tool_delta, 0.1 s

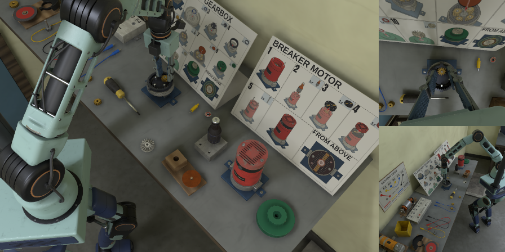R -88 921 828, 0 100 0, 85 0 -52, 33. Base. Camera 1005, 0 84 55, 100 0 0

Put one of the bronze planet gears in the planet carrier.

R499499493
